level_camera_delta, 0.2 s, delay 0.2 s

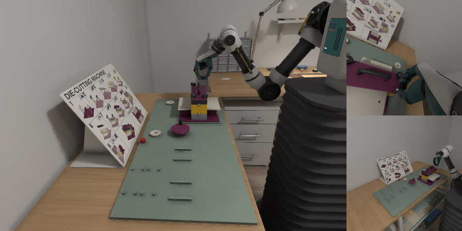R 136 283 1006, -2 100 -3, -92 -1 39, 16, tips 15 30 124, 24 61 125, 6 62 125, -10 43 56, -22 41 51. Base. Camera 455, -2 44 90, 100 4 0

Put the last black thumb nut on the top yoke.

R502516503500500499485t503521493i498487495m500491496r500499500l501499501 B500500500
